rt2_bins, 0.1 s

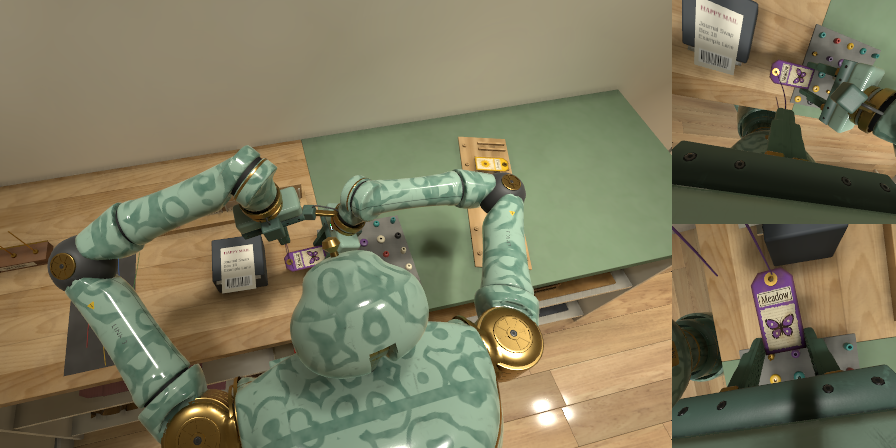R 432 -17 109, -1 41 -91, 100 0 -1, 49. L 411 64 259, 0 -18 -98, 1 -98 18, 0. Base. Camera 20 85 964, 48 -15 -86, -27 -96 2

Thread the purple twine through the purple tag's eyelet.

0 128 128 131 128 128 128 163 128 128 128 128 128 128 254 128 128 128
